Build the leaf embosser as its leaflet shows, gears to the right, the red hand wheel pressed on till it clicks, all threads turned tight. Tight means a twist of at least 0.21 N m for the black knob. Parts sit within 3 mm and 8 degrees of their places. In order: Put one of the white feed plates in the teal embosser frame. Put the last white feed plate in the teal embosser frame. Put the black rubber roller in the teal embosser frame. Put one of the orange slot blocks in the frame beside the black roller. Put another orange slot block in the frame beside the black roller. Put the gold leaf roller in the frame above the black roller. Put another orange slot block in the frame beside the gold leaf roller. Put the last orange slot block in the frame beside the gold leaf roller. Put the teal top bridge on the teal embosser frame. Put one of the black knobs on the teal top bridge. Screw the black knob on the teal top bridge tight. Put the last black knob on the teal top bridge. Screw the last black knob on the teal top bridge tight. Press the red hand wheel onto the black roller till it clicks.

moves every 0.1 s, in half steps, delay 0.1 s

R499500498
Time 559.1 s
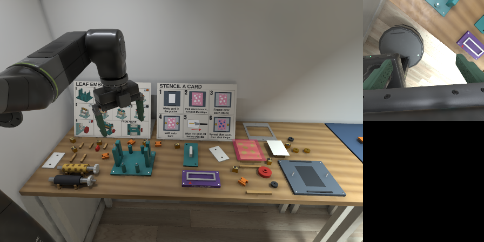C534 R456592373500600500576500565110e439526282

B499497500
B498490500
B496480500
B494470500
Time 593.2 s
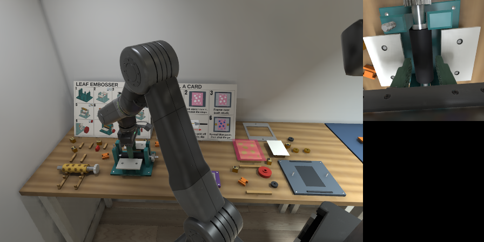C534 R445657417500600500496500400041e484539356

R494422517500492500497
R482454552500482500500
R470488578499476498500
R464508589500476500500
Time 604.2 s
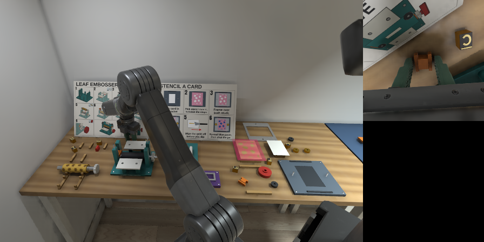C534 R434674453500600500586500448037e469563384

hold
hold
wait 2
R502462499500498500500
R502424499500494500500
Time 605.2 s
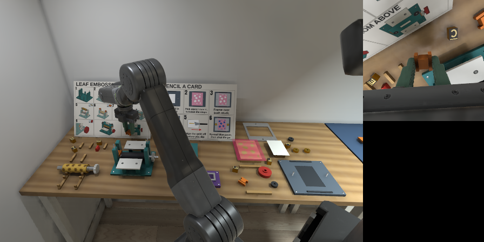C534 R435652452500600500591501458028e476552375

R549430434499480498500
R558446421499480498500
R562454419500480500500
R563456418500480500500
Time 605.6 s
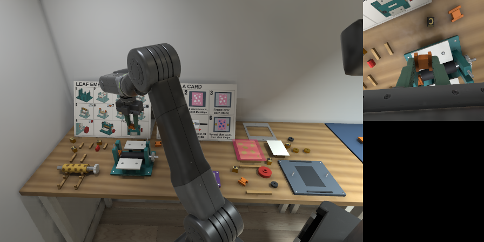C534 R446637437500600501596500473028e488539360

R562458417499480498500
R560468420499480498500
R546512440497480499500
R529558462497480499500
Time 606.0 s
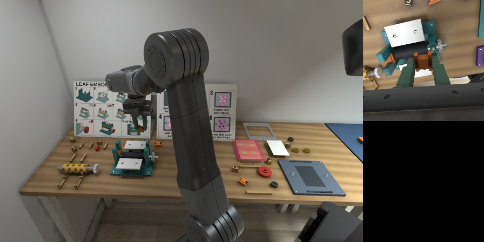C534 R459630420500600501599501488028e499531346

R513570483499488498500
R503554494500496500500
R501528497
hold
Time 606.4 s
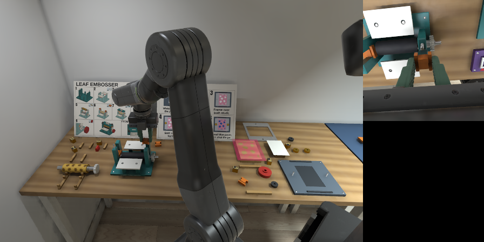C534 R462643416500600500600500496028e497533348

hold
hold
R500506500
R500516500
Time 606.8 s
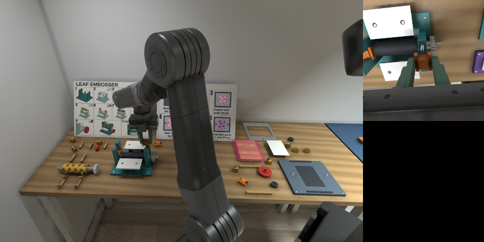C534 R462644416500600500600500495028e496533349

R502522499
R502524499502500499500
R502532499501500497500
R502542499500500496500
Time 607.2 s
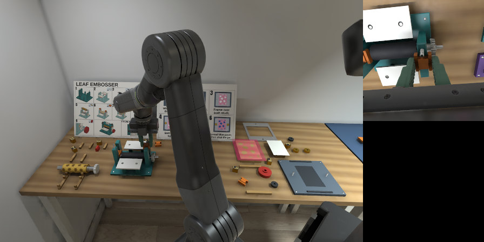C534 R462650416501600500600499495028e494534352

R503544498500500496500
R503540498501500497500
R503528498501500497500
R503518498
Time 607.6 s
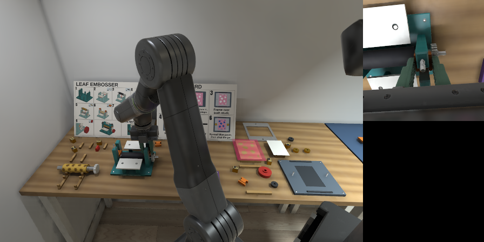C534 R462659417503600500600497496028e490537356

R503510498499500503500
R503502498500500507500
hold
R502500499501500502500
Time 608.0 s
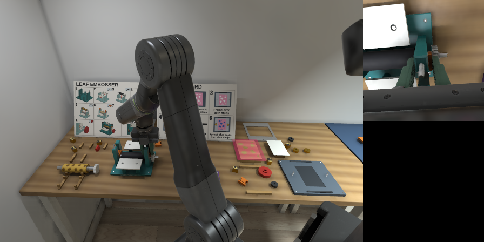C534 R462660417500600500600500496028e490537356

hold
hold
R501500497500500500510
R502500499500500500509
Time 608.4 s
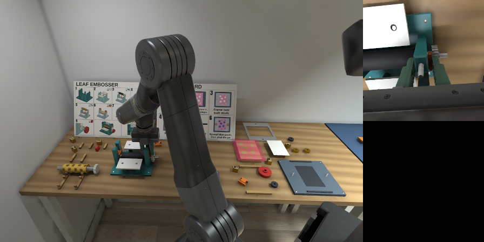C534 R462660416500600500600500496028e490537356

hold
R502500499
hold
hold
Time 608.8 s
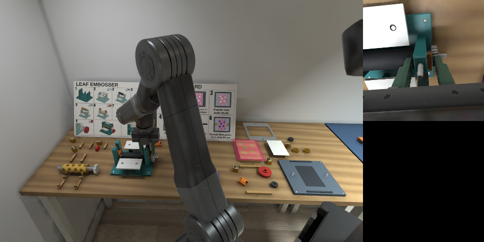C534 R462660417500600500600500496037e490537356

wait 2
R501464497
R501428497500502500500
R500410496500504500500
R495414491500508500500
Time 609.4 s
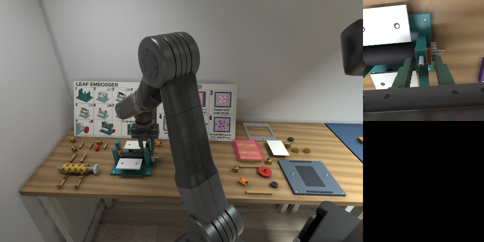C534 R462653416500600500600500495037e494534352

R479440476500520500500
R463468457500532500513
R451490445500536500500
R447502441500538500500
